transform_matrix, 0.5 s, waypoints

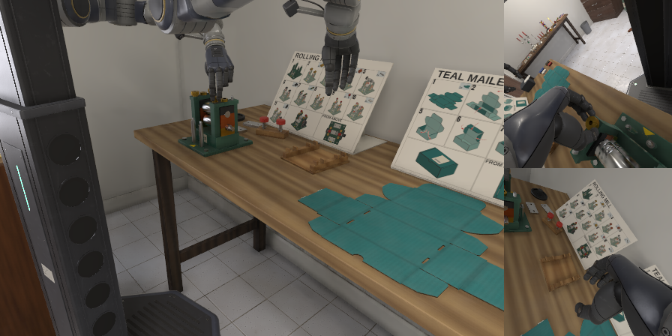R 375 -373 247, 0 0 -100, 94 35 0, 44, tips 15 17 124, 22 76 126, 4 76 126, -13 76 121, -27 78 109. L 379 -6 178, 0 0 -100, 64 77 0, 18, tips 16 -30 124, 24 -63 125, 6 -63 125, -10 -43 56, -22 -42 51. Base. Camera -405 -717 411, 74 54 -41, 59 -81 0
right matrix: -0.349 0.937 0.001 0.375 0.937 0.349 -0.002 -0.373 -0.002 0.000 -1.000 0.247; gripper: 0.044; thumb: 0.015 0.017 0.124; index: 0.022 0.076 0.126; middle: 0.004 0.076 0.126; ring: -0.013 0.076 0.121; little: -0.027 0.078 0.109
left matrix: -0.772 0.636 -0.002 0.379 0.636 0.772 -0.004 -0.006 0.000 -0.004 -1.000 0.178; gripper: 0.018; thumb: 0.016 -0.030 0.124; index: 0.024 -0.063 0.125; middle: 0.006 -0.063 0.125; ring: -0.010 -0.043 0.056; little: -0.022 -0.042 0.051
base: 0.000 0.000 0.000

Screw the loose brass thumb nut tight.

right matrix: -0.350 0.937 0.001 0.375 0.937 0.350 -0.001 -0.374 -0.001 0.001 -1.000 0.247; index: 0.021 0.077 0.126
left matrix: 0.036 0.999 0.001 0.378 0.999 -0.036 0.003 -0.008 0.003 0.000 -1.000 0.178; gripper: 0.004; thumb: 0.015 -0.044 0.120; index: 0.023 -0.056 0.123; middle: 0.006 -0.059 0.124
